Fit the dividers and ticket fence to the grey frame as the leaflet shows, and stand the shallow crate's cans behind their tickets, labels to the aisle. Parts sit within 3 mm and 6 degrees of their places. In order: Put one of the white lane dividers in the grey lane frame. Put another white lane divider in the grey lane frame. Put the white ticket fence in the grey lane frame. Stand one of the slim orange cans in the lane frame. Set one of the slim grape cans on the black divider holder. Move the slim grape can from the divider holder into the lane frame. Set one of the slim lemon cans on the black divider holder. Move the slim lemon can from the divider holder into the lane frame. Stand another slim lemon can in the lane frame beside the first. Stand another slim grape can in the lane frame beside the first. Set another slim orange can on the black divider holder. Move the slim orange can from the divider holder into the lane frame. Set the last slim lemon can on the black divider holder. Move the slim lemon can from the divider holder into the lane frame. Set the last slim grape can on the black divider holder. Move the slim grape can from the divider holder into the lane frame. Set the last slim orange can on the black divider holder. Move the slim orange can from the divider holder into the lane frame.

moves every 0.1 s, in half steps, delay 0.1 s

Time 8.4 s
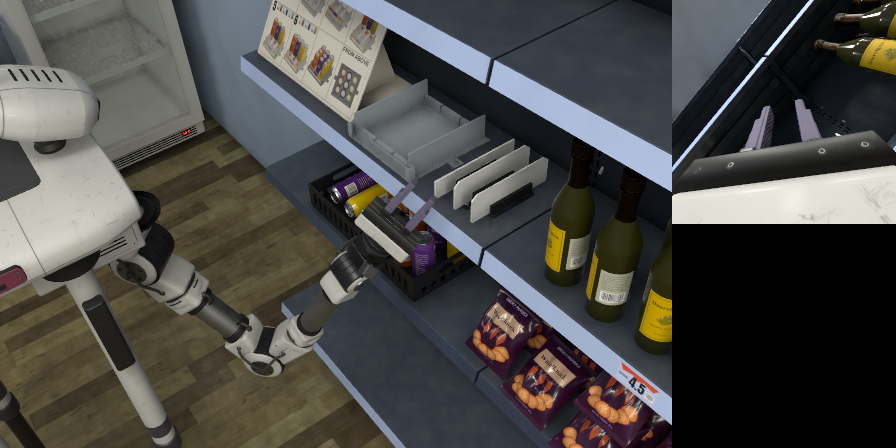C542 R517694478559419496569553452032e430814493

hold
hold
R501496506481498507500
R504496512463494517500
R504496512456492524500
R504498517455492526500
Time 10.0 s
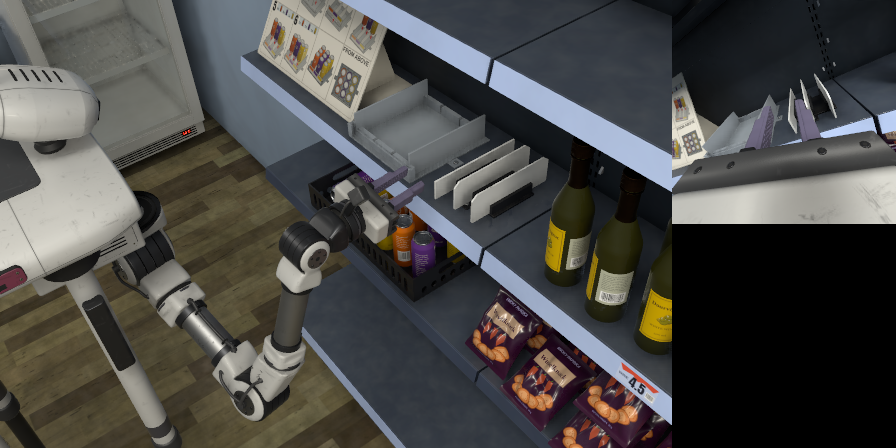C542 R513696489579503561559522422032e435781446

R495500516454496534500
R495502516458496532500
R496506517459496530500
R500506519459494530500
R504502517465496525500
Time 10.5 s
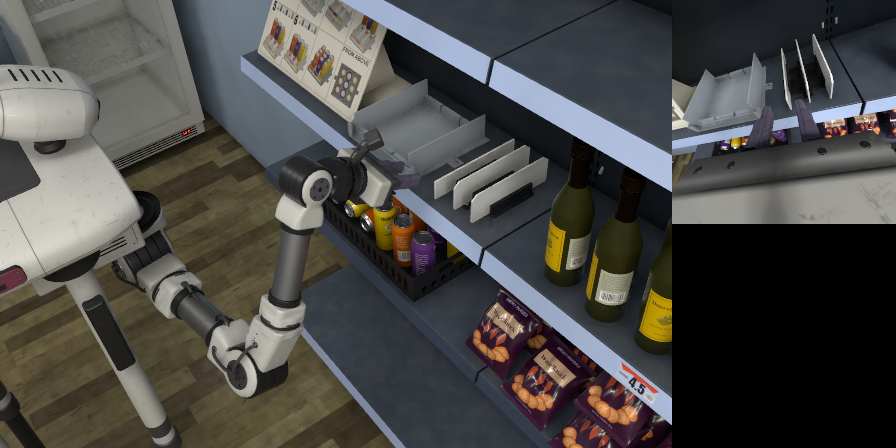C542 R512696493570546554558507419032e440751437

R510500514475498517500e509426508
R537500517485500512500e505436508
R566498519492502509500
R588494526496504507500
R597496530496506507500
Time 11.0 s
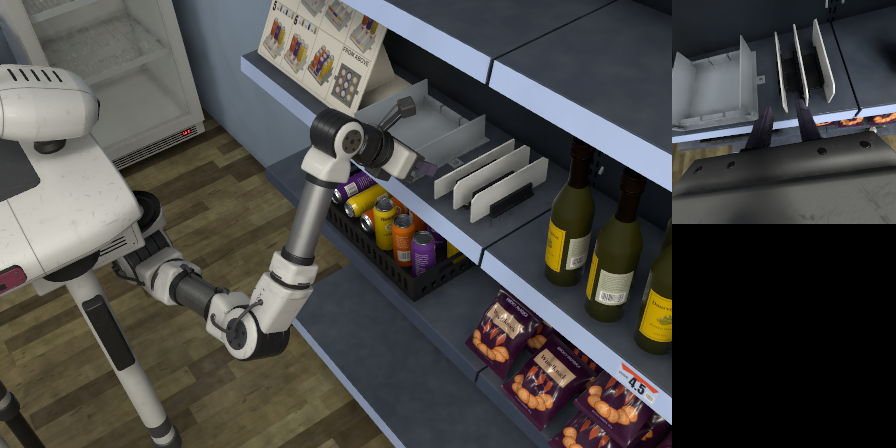C542 R522696498560568543559500419032e443731441

R581496526497504505500
R553498518498504503500
R527498506
R512500503
R504500500498500499500
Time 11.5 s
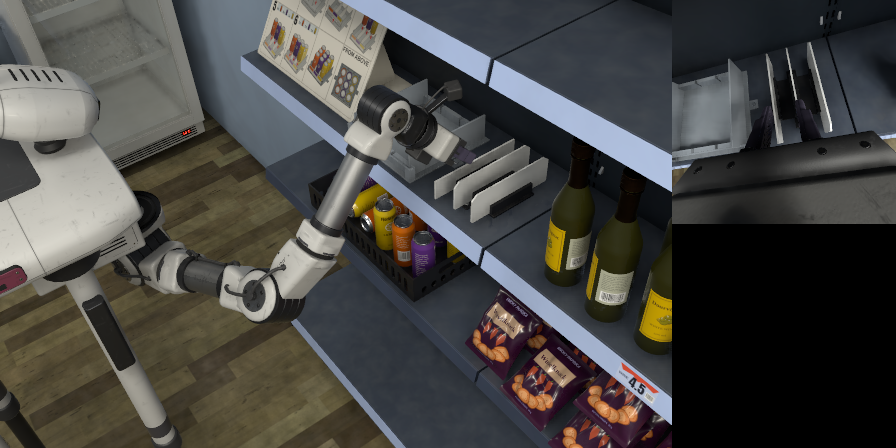C542 R537695503558571540556501417032e451722452

hold
R500500500500500500500
R500500500
hold
hold
R514510504
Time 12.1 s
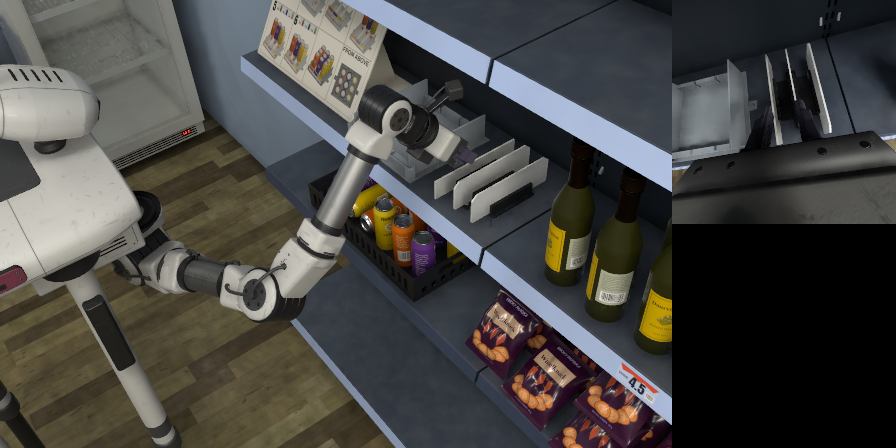C542 R537695503558571539556500417032e451722452

R528522509
R537530510
R537528510
R538528511500502500500
R537530512
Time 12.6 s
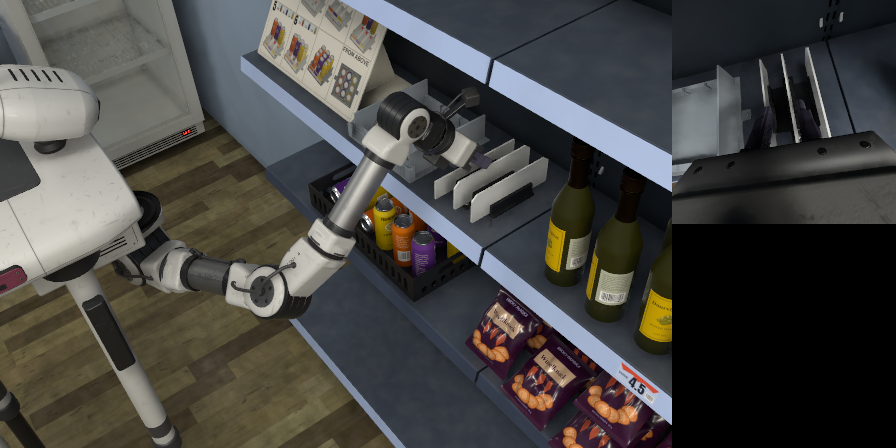C542 R544700505558571540556500417032e453723455

R534532510
R526532507
R517534506
R509532504
R503518502
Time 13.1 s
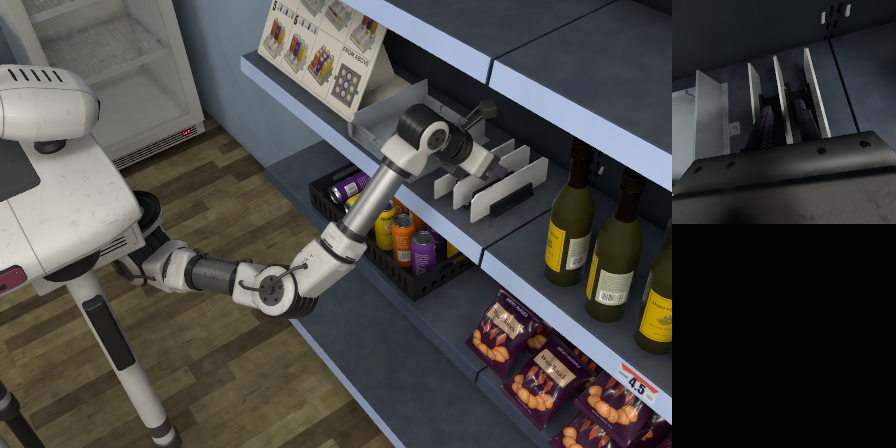C542 R552710507558571539555501417032e456727458

hold
R500500500
R500502500500500500468
hold
R500500500
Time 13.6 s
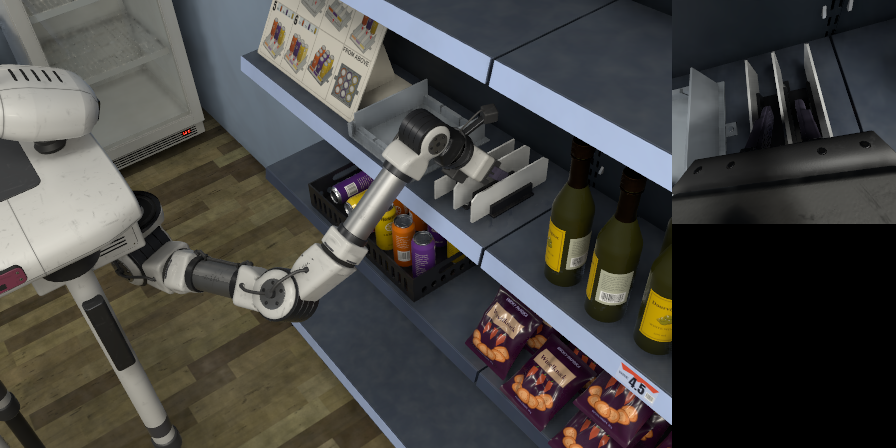C542 R552711507558571539555500417032e456728457

hold
hold
hold
R500496500
R500484500
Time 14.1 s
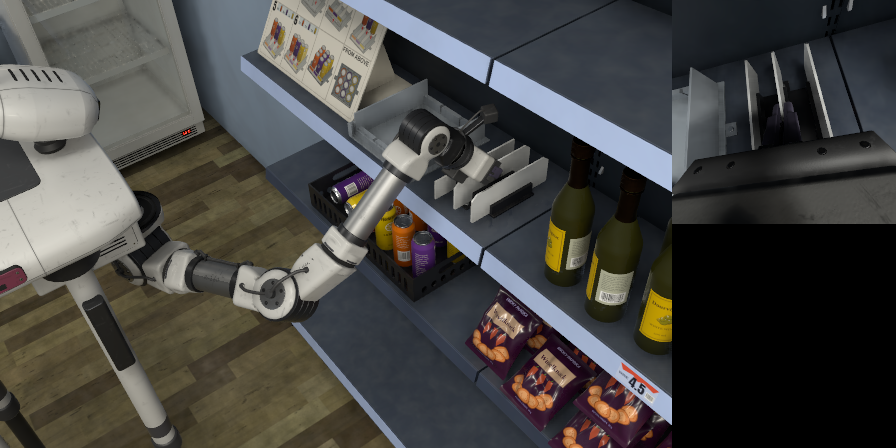C542 R552712507558571539555500417003e456728457

R500468500
R495460504
R491458511e505478518
R479458525501500498500e502480511
R468460541e498482506
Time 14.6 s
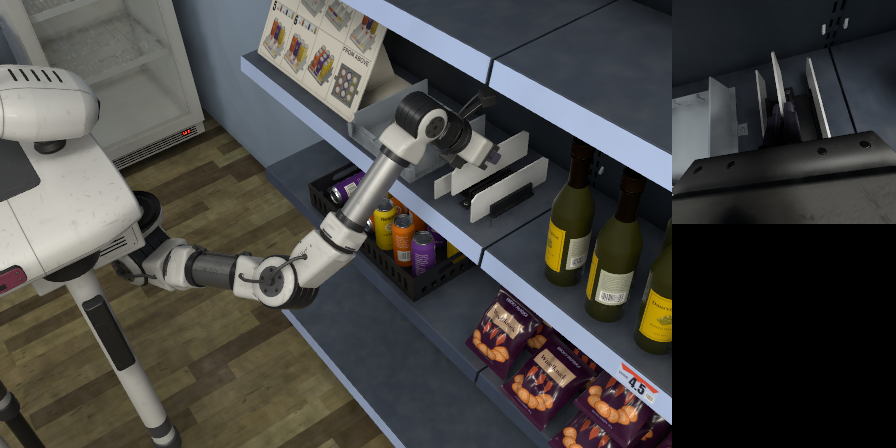C542 R551703509558571539555501417003e456723460

R454462556502502497500e501490506
R446468572505500496500e501498503
R441478583505500496500e505498508
R441486588
R442494589501500498500
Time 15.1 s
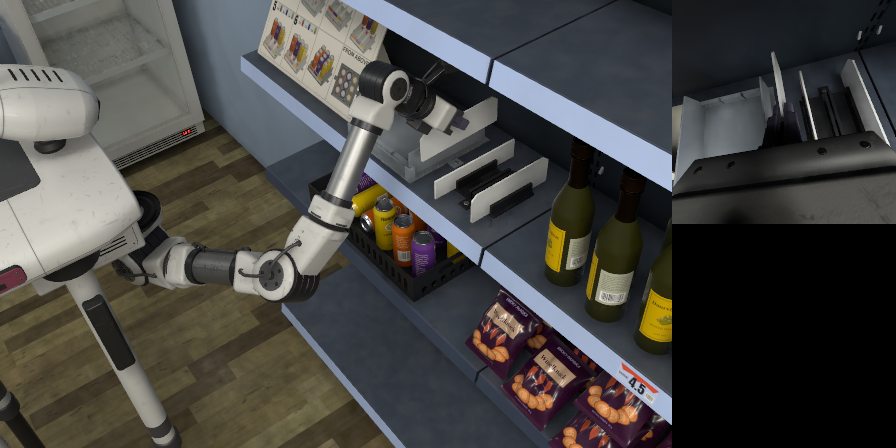C542 R539695524561568540555501416003e457721461

R447502589502500497500
R448510591
R449518593503498499500
R455524585501498498500
R464528567501498498500
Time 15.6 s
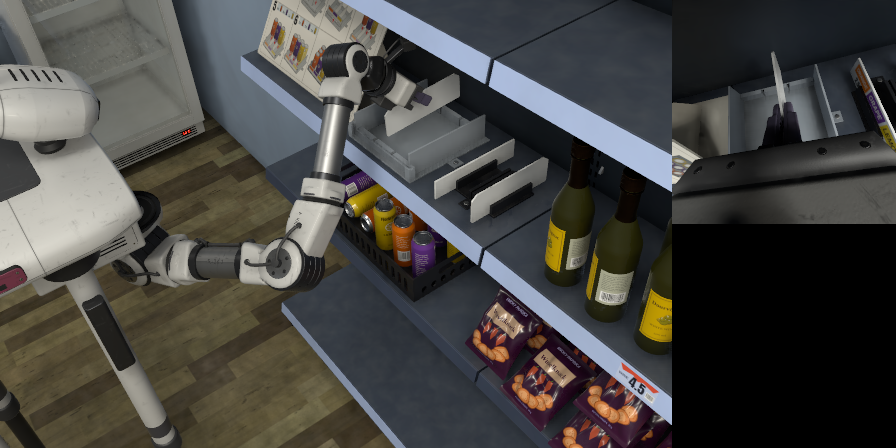C542 R524697551562566541555501416003e459720467

R475530546501498498500e510518514
R485526526e510522511
R493516515e503512502
R498506506e500500500
hold
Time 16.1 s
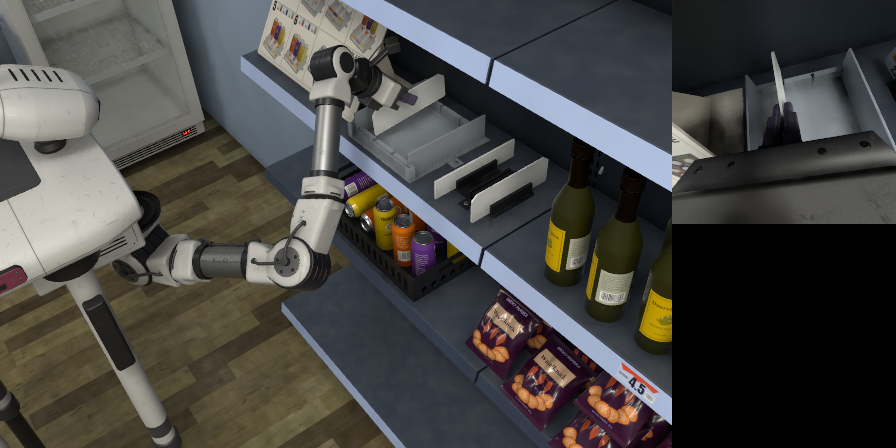C542 R519703560563565542555501417003e461723470

hold
hold
R500508500
R500516500
R500520500
R500518500
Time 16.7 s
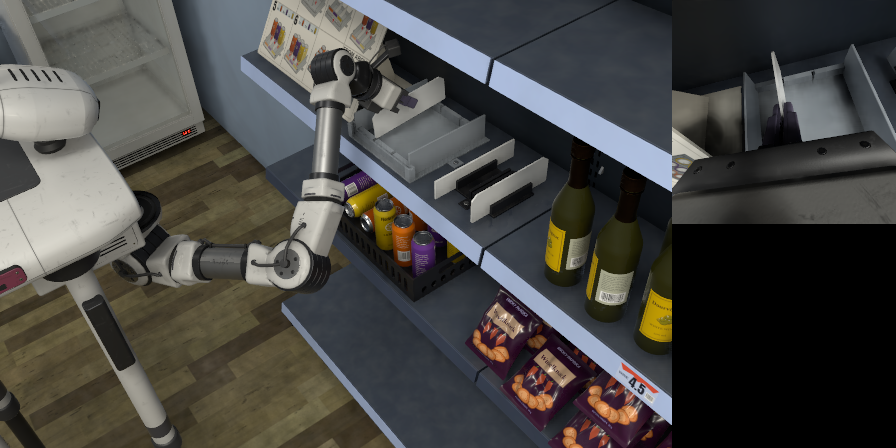C542 R519705560563566542555501417003e461724470

R498518499
R497520498
R495518497
R495514497498502503500
R498512499495500504500
